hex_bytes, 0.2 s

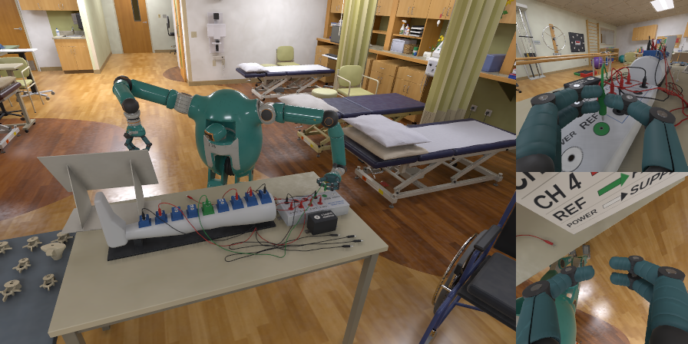R -570 653 1343, 2 100 0, -98 2 18, 19, tips 0 -18 130, 12 17 131, -12 18 130. L 354 795 1277, -52 -3 -85, -85 7 52, 3, tips 0 11 129, 12 -8 130, -12 -9 131. Base. Camera 912, 1 49 87, 100 -2 0

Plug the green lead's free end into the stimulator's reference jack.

800800800800800800D9D800800800800800800800800800800800800800800800FFF8007F27F68008127F080080D7F5800800800
